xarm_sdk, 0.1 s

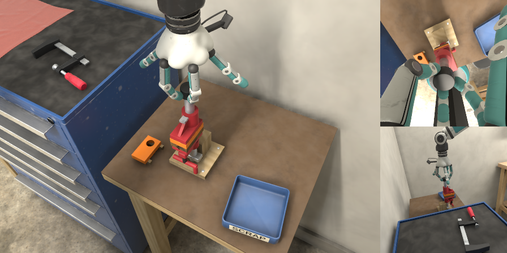R 644 -12 1048, 0 0 -100, -86 -50 0, 29, tips 0 -22 148, 108 -35 133, 13 19 148, -13 17 148, -112 -37 130. Base. Camera 338 -395 1504, 40 51 -76, 74 -67 -5
arm.set_servo_cartesian([644.4, -11.5, 1047.5, -179.9, 0.1, -59.8])
arm.set_gripper_position(154)
arm.move_thumb(0.0, -22.3, 147.6)
arm.move_index(108.2, -35.2, 133.3)
arm.move_middle(13.4, 18.6, 147.9)
arm.move_ring(-13.2, 17.2, 148.0)
arm.move_little(-112.5, -36.6, 129.5)
base.move(0.0, 0.0, 0.0)

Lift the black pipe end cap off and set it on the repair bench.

arm.set_servo_cartesian([644.3, -11.6, 1047.4, -180.0, 0.1, -35.7])
arm.set_gripper_position(63)
arm.move_thumb(0.0, -4.4, 137.0)
arm.move_index(109.8, -35.2, 131.8)
arm.move_middle(3.3, 3.5, 137.9)
arm.move_ring(-2.7, 4.2, 137.9)
arm.move_little(-110.0, -35.6, 132.0)
base.move(0.0, -0.1, 0.0)
